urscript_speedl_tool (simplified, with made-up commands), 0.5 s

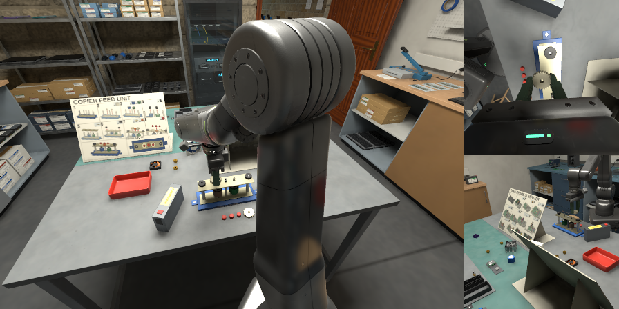R -58 485 503, 0 100 0, -21 0 98, 36. Base. Camera 625, 0 61 80, 100 0 0

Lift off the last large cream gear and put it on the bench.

speedl(in_tool([0.047, -0.131, 0.145, 0.00, 0.00, 0.00]), a=5)
rq_move(255)
set_base([0.000, 0.000, 0.000])
